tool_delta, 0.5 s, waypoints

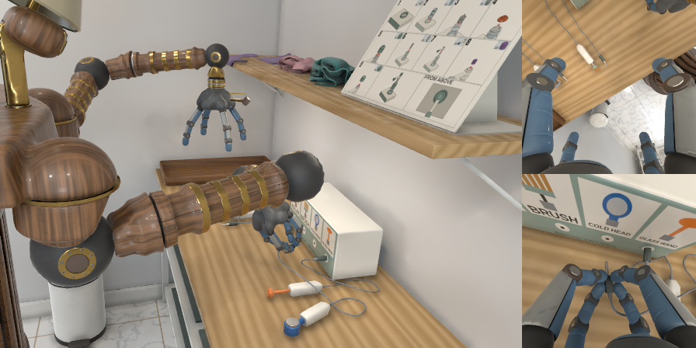R 133 691 1270, 55 82 14, -18 28 -94, 19, tips 0 -18 176, 17 0 175, 3 20 176, -20 -3 176. L -140 412 1500, 0 100 0, 49 0 -87, 195, tips 0 110 179, 110 0 179, 0 -110 179, -110 0 179. Base. Camera 1559, 2 34 94, 100 -5 0

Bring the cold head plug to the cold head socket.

R500477518487516528485t500500500i500500500m497495499r504504498 L500501500500500500500 B500500500
